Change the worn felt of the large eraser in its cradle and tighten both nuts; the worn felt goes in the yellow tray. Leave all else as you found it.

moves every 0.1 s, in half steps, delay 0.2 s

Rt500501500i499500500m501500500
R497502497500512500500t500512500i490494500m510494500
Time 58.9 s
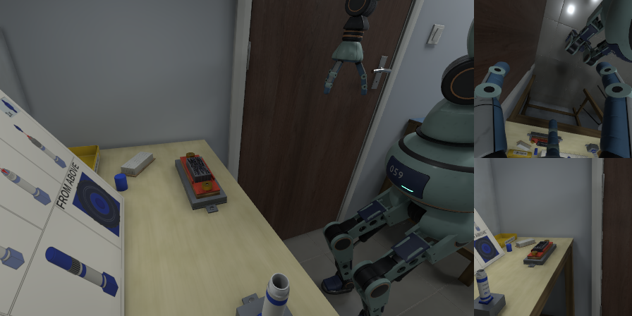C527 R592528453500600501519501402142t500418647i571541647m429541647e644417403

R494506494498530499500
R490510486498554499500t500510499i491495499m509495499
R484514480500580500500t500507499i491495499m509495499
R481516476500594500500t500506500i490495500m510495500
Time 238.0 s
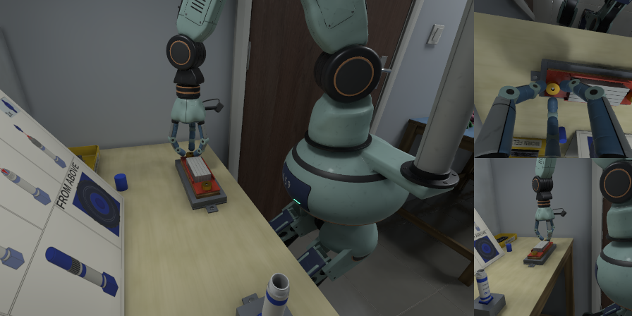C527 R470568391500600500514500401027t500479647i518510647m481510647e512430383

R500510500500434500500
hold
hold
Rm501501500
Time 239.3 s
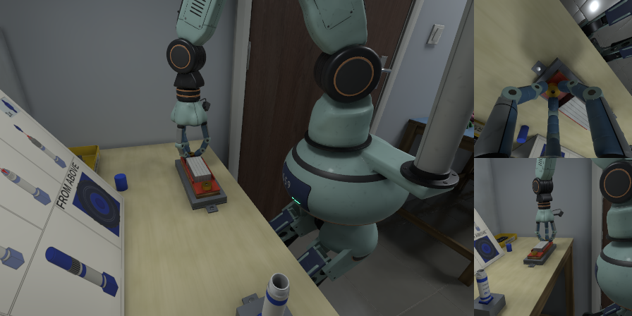C527 R470570391500600500554500416020t500482646i516508646m485509647e510431383

R500498500501614498500
R500500500501616498500
R500500500500614500500
R500500500502612501500i488502496m508491495
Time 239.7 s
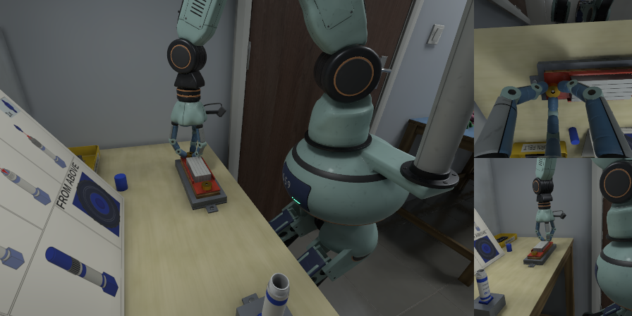C527 R470570391500600500485500401019t500482646i516508646m485509646e510431383

R500502500503612499500
R500502500500616500500i487504496m508489494
R500500500502614501500i488500496
R499500502503612499500
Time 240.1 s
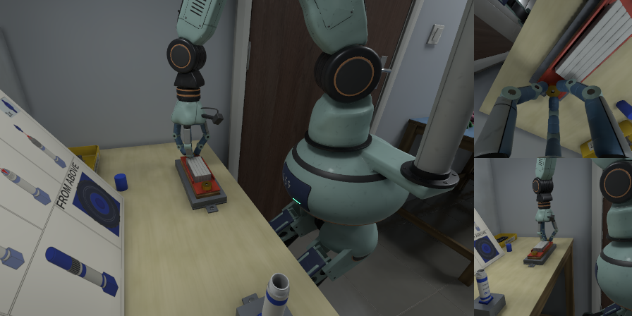C527 R470570391500600500410500456019t500482646i516507646m485509647e510431383

R499500502500614500500i490496495m511493494
R499500502500614500500
R499500502500612500500
R500500500500612500500
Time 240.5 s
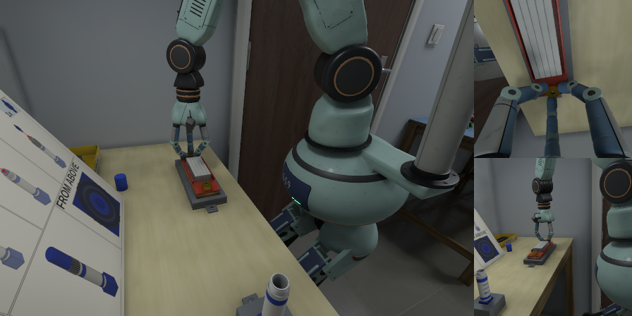C527 R470570391500600500408500539019t500482646i515509646m483508647e510431383

R500498500500614500500
R502498501501614498500
R502500501501614498500
R500500500500612500500
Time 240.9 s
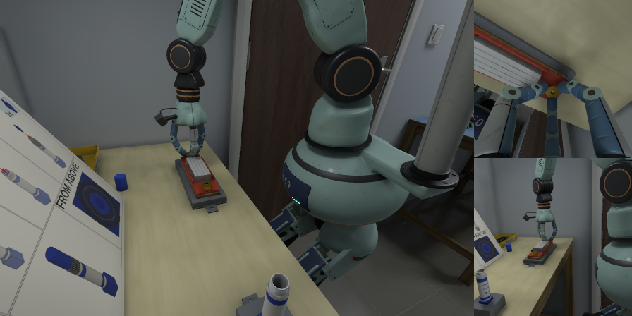C527 R470570391500600500468500595019t500482646i515508646m483508647e510431383

R500500500500614500500
R500498500501616498500
R500498500501612498500
R500500500502606501500
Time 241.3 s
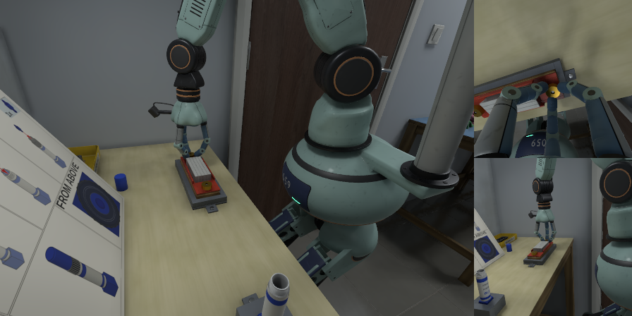C527 R470570391500600500551500586019t500482646i515508646m483508647e510431383

R503500499502566501500i491497496m512494494
R501498498500524500500
hold
R500500500i490498496m510491494
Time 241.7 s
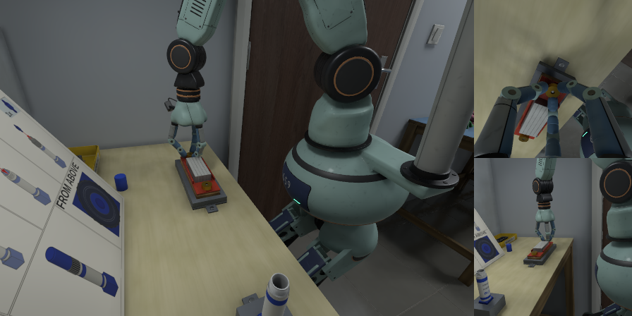C527 R470570392500600500595500532019t500482646i515508646m484509647e510431383

Rt500505498i492499497m507493496
R500500500500498500500t500502499i497499499m503498499
R500498500500494500500t500499500i501500500m499501500
R500496500500478500500t500498500i502501500m498501500
R500494500500458500500
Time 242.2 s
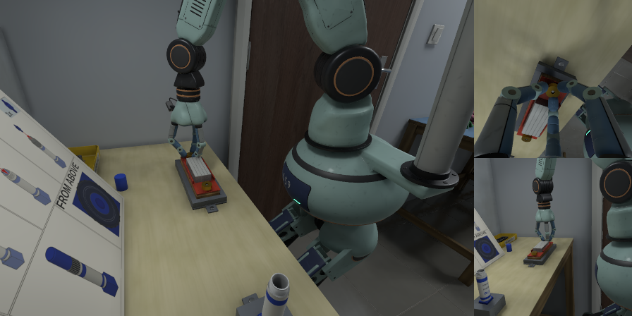C527 R470570391500600500595500531020t500482646i515508646m484510647e510431383

R500492500500428500500
R500492500500402500500
R500496500499394502500t500499500i501501500
R500498500499390502500
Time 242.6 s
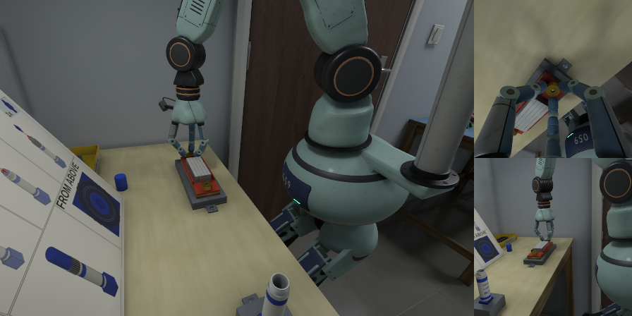C527 R470569391500600500579500561024t500480646i517509646m482511647e511430383

R500500500500388500500m499500500
R500500500500388500500
R500500500500390500500t500499501
R500500500499390502500
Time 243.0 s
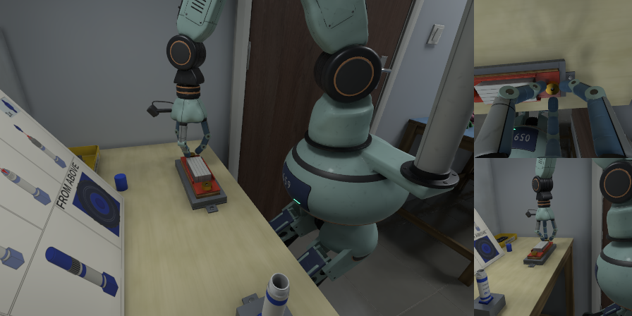C527 R470568391500600500509500600025t500479646i518510646m482511647e512430383

R500500500497388501500
R500500500500388500500
R500500500500388500500
R500500500500390500500
